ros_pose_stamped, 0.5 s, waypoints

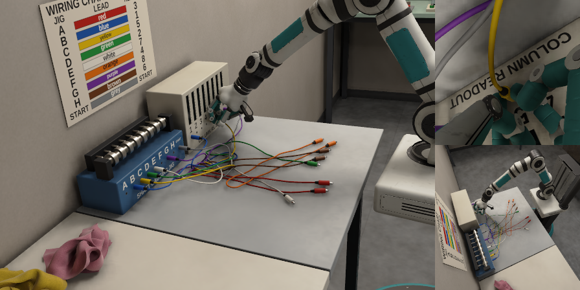R 740 3 51, 63 12 -77, 75 15 64, 18, tips 0 28 100, 26 -8 108, 13 -1 136, -9 -4 135, -26 -9 108. Camera -70 1227 666, 50 -75 -43, -85 -52 -8
pose: {position: {x: 0.7403, y: 0.0032, z: 0.0507}, orientation: {x: 0.598, y: 0.725, z: 0.263, w: 0.216}}
gripper: {position: 0.0176}
thumb: {thumb_x: 0.0000, thumb_y: 0.0278, thumb_z: 0.1000}
index: {index_x: 0.0255, index_y: -0.0079, index_z: 0.1082}
middle: {middle_x: 0.0127, middle_y: -0.0009, middle_z: 0.1362}
ring: {ring_x: -0.0090, ring_y: -0.0041, ring_z: 0.1348}
little: {little_x: -0.0262, little_y: -0.0087, little_z: 0.1083}

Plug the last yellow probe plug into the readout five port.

pose: {position: {x: 0.7304, y: 0.0018, z: 0.0512}, orientation: {x: 0.599, y: 0.724, z: 0.265, w: 0.218}}
gripper: {position: 0.0031}
thumb: {thumb_x: 0.0000, thumb_y: 0.0279, thumb_z: 0.0999}
index: {index_x: 0.0257, index_y: -0.0079, index_z: 0.1083}
middle: {middle_x: -0.0059, middle_y: 0.0028, middle_z: 0.1316}
ring: {ring_x: 0.0071, ring_y: 0.0021, ring_z: 0.1319}
little: {little_x: -0.0260, little_y: -0.0086, little_z: 0.1088}
